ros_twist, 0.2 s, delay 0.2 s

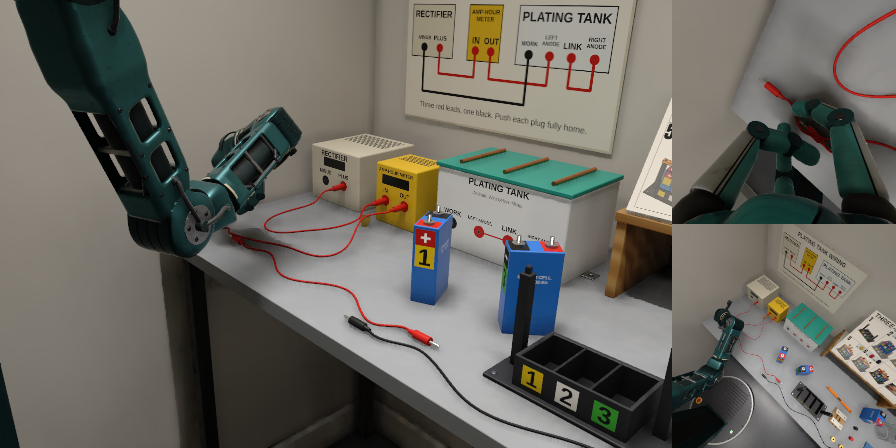R 458 276 57, 5 46 -89, -4 -89 -46, 30, tips 0 30 107, 17 10 153, -17 10 152. Base. Camera -183 -644 437, 67 66 -35, 70 -71 0

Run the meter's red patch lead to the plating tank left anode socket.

twist: {linear: {x: -0.002, y: 0.000, z: -0.002}, angular: {x: 0.00, y: 0.00, z: 0.00}}
gripper: {position: 0.029}
thumb: {thumb_x: 0.000, thumb_y: 0.000, thumb_z: 0.000}
index: {index_x: 0.000, index_y: 0.000, index_z: 0.000}
middle: {middle_x: 0.000, middle_y: 0.000, middle_z: 0.000}
cmd_vel: {linear: {x: 0.000, y: 0.000}, angular: {z: 0.00}}
